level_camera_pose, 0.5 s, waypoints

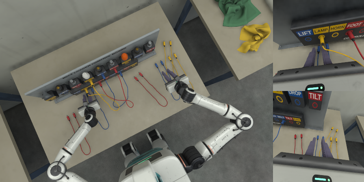R 188 1130 254, -32 71 63, 89 0 46, 25. L -340 1251 117, -31 71 63, 90 0 44, 26. Base. Camera 1284, 0 99 12, 100 0 0
R547782313468571563589500546025 L415813279469571563590500544026 B500500500

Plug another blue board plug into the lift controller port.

L414817282468571563589500545026
